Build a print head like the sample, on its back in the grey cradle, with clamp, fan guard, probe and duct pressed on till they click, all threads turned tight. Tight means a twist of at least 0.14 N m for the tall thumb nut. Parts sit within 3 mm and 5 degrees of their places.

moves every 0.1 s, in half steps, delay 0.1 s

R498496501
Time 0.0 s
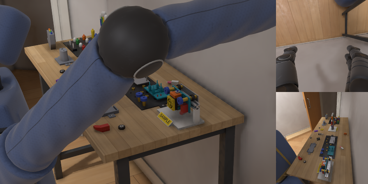C525 R592644484499600500479500598152t500408677i515590678m485590678e492560435

E510499
E535498
R497498502 E569496
E599494
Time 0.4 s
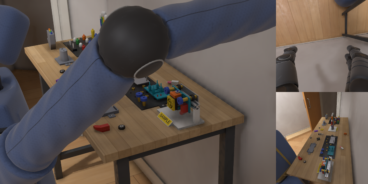C525 R592644484499600500479500598152t500408677i515590678m485590678e492560435

E616492
E614492
E595494
E561496
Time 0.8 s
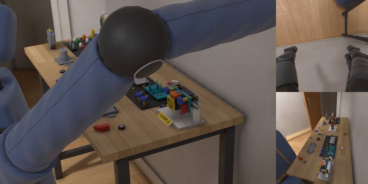C525 R592644484499600500479500598152t500408677i515590678m485590678e492560435

hold
hold
hold
hold
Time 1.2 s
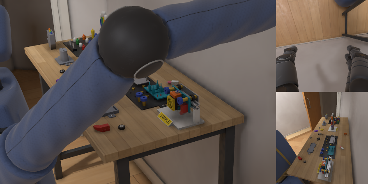C525 R592644484499600500479500598152t500408677i515590678m485590678e492560435

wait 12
B498503500
B495510500
B491518500
B487525500
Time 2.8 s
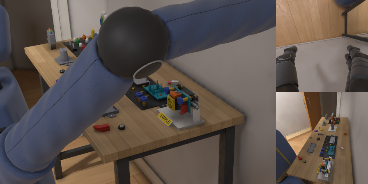C525 R590645486499600500479499598152t500408677i515590678m485590678e489560439

B483531500
B480538500
B477544500
B474549500
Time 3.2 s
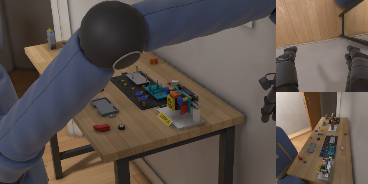C525 R581644497499600500479500598152t500408677i515590678m485590678e481560448

B472553501
B470557501
B469560500
B468561500
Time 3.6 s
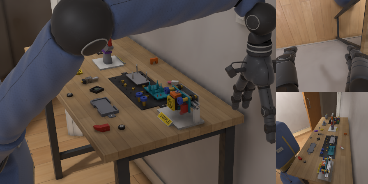C525 R565644517499600500479500598152t500408677i515590678m485590678e465560469

B467562500
B467562500
B468561501
B469559501
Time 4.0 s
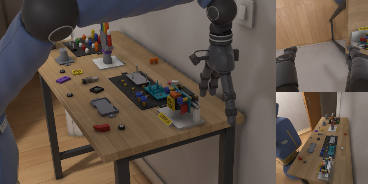C525 R545644541499600500479500598152t500408677i515590678m485590678e446560492

B471555500
B473551500
B476547500
B479542500
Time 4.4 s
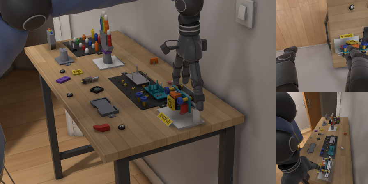C525 R528644562499600500479500598152t500408677i515590678m485590678e428560513

B482535500
B485528500
B488521500
B492514500
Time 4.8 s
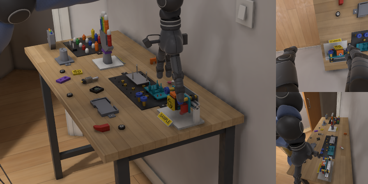C525 R517644576499600500479500598152t500408677i515590678m485590678e417560527

B497507501
hold
hold
hold
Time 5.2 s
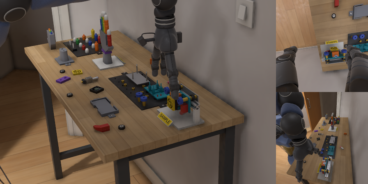C525 R514644580499600500479500598152t500408677i515590678m485590678e415560530

hold
hold
hold
hold
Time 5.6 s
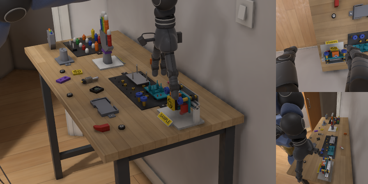C525 R514644580499600500479500598152t500408677i515590678m485590678e415560530

R498494502
R498484502e506492501
R498468502e506476499
R496454501e504462501
R496446501e503458505
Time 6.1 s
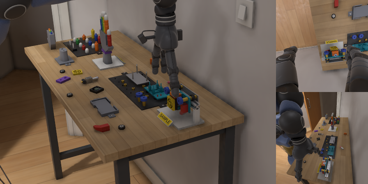C525 R514641580499600500479500598152t500408677i515590678m485590678e414557531

R498444502e505460505
R497452504e506462503
R498458502e506464501
R498458502e506464501
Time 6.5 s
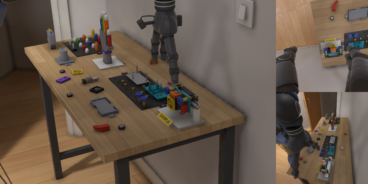C525 R514630580499600500479500598152t500408677i515590678m485590678e414547531

R498456502e506464501
R498458502e506464501
R498464502e507468497
R497480504e509480493
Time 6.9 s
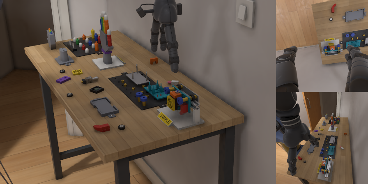C525 R514622579499600500479500598152t500408677i515590678m485590678e414539531

hold
R498498500
hold
R496494501
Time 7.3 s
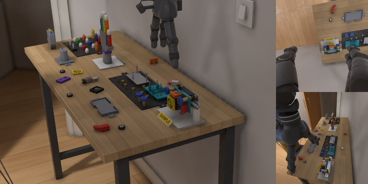C525 R514620580499600500479500598152t500408677i515590678m485590678e415535530

hold
E493500
E474499
E447499
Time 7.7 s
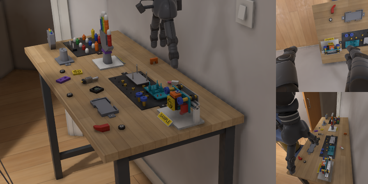C525 R514619580499600500479500598152t500408677i515590678m485590678e414535530

E417498
E388497
E365496
E348496
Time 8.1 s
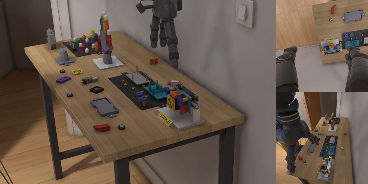C525 R514619580499600500479500598152t500408677i515590678m485590678e414535530

E339495
E337495
E343495
E357496
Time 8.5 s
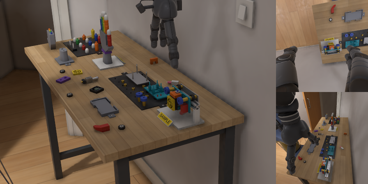C525 R514619580499600500479500598152t500408677i515590678m485590678e414535530

E379497
E406498
E438498
hold
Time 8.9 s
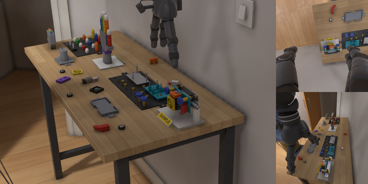C525 R514619580499600500479500598152t500408677i515590678m485590678e414535530

hold
hold
hold
hold
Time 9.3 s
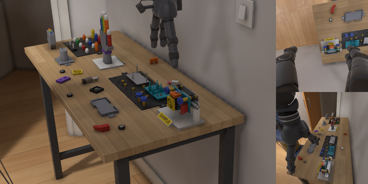C525 R514619580499600500479500598152t500408677i515590678m485590678e414535530

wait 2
Rt500498497i500498499m500496500
hold
Rt500500498i500496499m500495500
Rt500505501i500493500m500493500
Rt500508502i500492501m500492501
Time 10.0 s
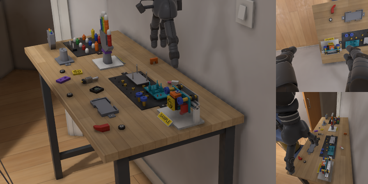C525 R514619580499600500479500598152t500407674i515587678m485585678e414535530

Rt500508502m500491500
Rt500507501i500497500m500491500
Rt500507501m500492500
Rt500507501m500493499
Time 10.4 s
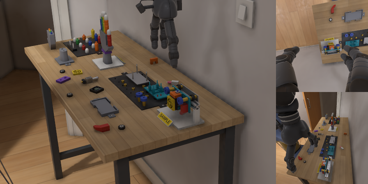C525 R514619580499600500479500598137t500417676i515579678m485574679e414535530

Rt500508500
Rt500508500
Rt500508499
hold
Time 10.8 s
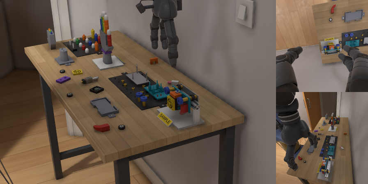C525 R514619580499600500479500598123t500427677i515578678m485567678e414535530

Rt500503500
R496494502
R496494504
R496494504
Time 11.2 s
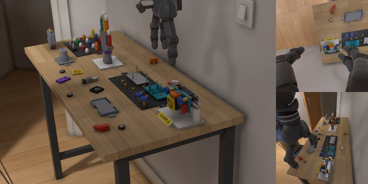C525 R514619580499600500479500598118t500432677i515578678m485567678e414535530

hold
hold
R493504520500504500500e499492514
R490514542500508500500e499488524
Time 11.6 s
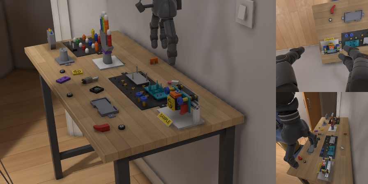C525 R513620581499600500480500598118t500432677i515578678m485567678e414534531

R485520563500514500500e509498520
R483528575500520500500e523512513
R482534583500526500500e531520513
R482538593500530500500e537524518
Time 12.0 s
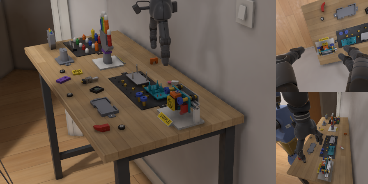C525 R510626596499600499495501600118t500432677i515578678m485567678e417535536

R480540597500530500500e539526524
R479538599502530500500e541526528
R479538599502530500500e541528530
R480538597502530500500e542528534
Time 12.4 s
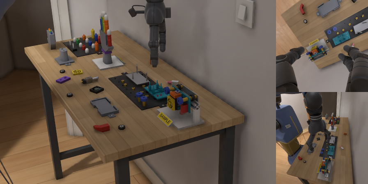C525 R507635618499600499518501598118t500432677i515578678m485567678e425539543

R480540597500532500500e542528540
R480538597500532500500e542528544
R480538597502530500500e542530546
R480538595502530500500e540530550
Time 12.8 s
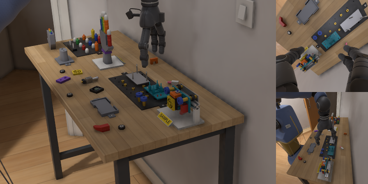C525 R503643636498600498538502592118t500432677i515578678m485567678e431542551

R480540597500532500500e535528558
R480538597500532498500e523512569
R480538597500530498500e521510571
R478536597502530500500e527524567
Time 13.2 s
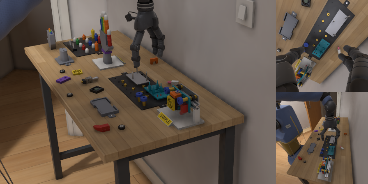C525 R499653657499600498559502581118t500432677i515578678m485567678e438546565

R480540595502530500500e533536566
R482540591502530500500e531538565
R484532583502526500500
R485526569500518498500
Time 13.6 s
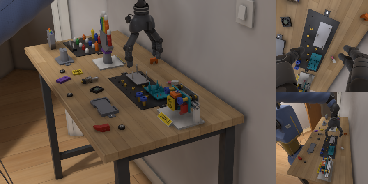C525 R495662678498600499576503565118t500432677i515578678m485567678e443551581

R488518549500512498500
R490512534
R495506518502502500500
R496500508
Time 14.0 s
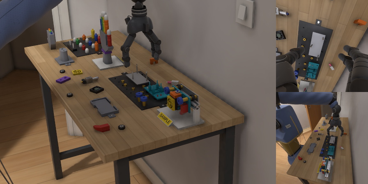C525 R493666687498600498581502559118t500432677i515578678m485567678e446556590

hold
R498498502
hold
R498498502
R498500500
R496512494
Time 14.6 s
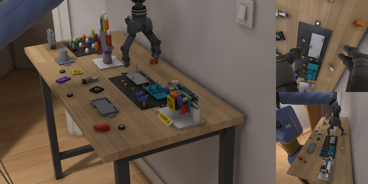C525 R493666688498600499581502559118t500432677i515578678m485567678e447557590

R497526488
R499542488e514520493
R498552492
R496552496
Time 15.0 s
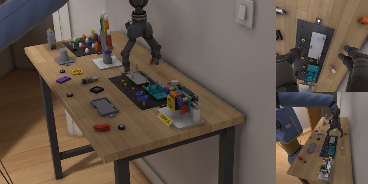C525 R493672686498600499581502559118t500432677i515578678m485567678e448559588

R498546498
R498532502
R498520502
R498510500
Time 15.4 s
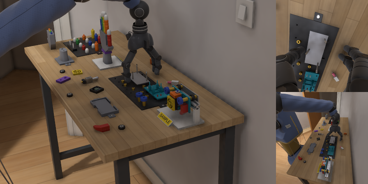C525 R493682685498600499581502559118t500432677i515578678m485567678e452565588

R498508500
hold
hold
R498502500m500499501
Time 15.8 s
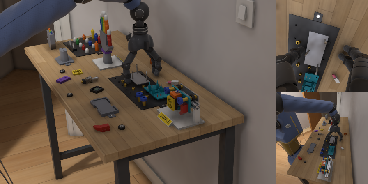C525 R493683685497600498581503559118t500432677i515578678m485567678e452566588

R498500500t500501500
R498498500
R498496500
hold
hold
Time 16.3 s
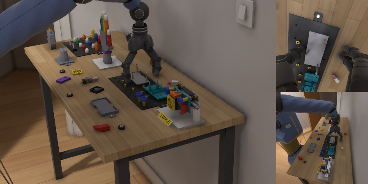C525 R493683685498600499581502559117t500433677i515578678m485566679e452566588

Rt500497500m500491500
Rt500512501m500489501
Rt500513501m500489500
Rt500513501m500489500
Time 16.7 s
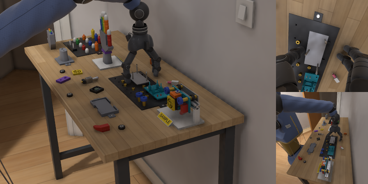C525 R493683685498600499581502559109t500437677i515578678m485558679e452565588

Rt500513501m500489500
Rt500513500m500489499
Rt500513500m500489499
Rt500513499m500491499
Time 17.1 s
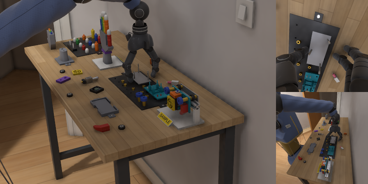C525 R493682685498600499581503559089t500450678i515578678m485544678e452565588

Rt500513499m500492500
Rt500513498
Rt500514498
Rt500514497m500498500
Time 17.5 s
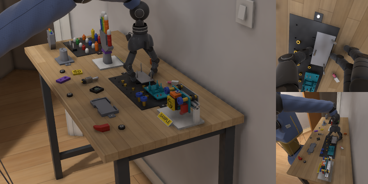C525 R493682685498600499581503559073t500461677i515578678m485536678e452565588

Rt500513497m500495499
R498496502t500513497m500490498
R498490502t500511498m500490498
R498486502
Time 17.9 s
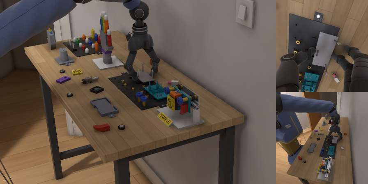C525 R493682685498600499581502559068t500469676i515578678m485541679e452565588

R498486502t500508499m500490498e496492506
R498488502t500505500
hold
R498494500
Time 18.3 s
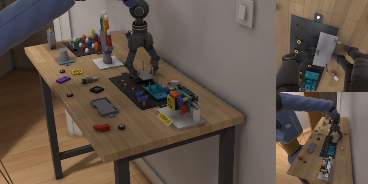C525 R493680685498600499581502559068t500470677i515578678m485542679e451563588

hold
hold
hold
Rt500487501m500511500
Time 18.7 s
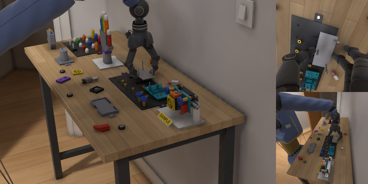C525 R493680685498600499581502559068t500469677i515578678m485541678e451563588

hold
Rt500487501
Rt500487500m500511500
Rt500487500m500511500
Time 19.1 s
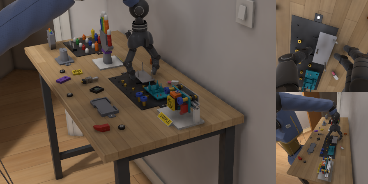C525 R493680685498600499581502559087t500455679i515578678m485552679e451563588

Rt500487499m500511499
Rt500487499m500509499
Rt500487499
Rt500490499m500503500
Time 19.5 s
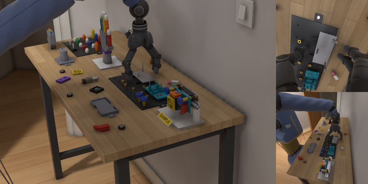C525 R493680685498600499581502559110t500439678i515578678m485564678e451563588

Rt500495499
Rt500499499
hold
hold
R498488502
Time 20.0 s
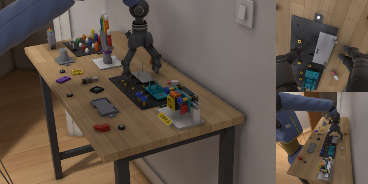C525 R493680685498600499581502559117t500432676i515578678m485566678e451563588

R498480502
R498482502
R498490502
hold
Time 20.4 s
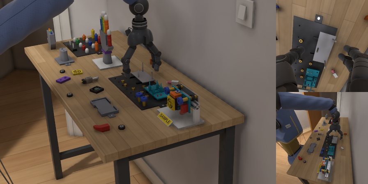C525 R493677685498600499581502559117t500432676i515578678m485566678e450562588

hold
Rt500508501i500494501m500490501
Rt500513501i500492501
Rt500513501i500493501m500489500
Rt500510500i500494500m500489500
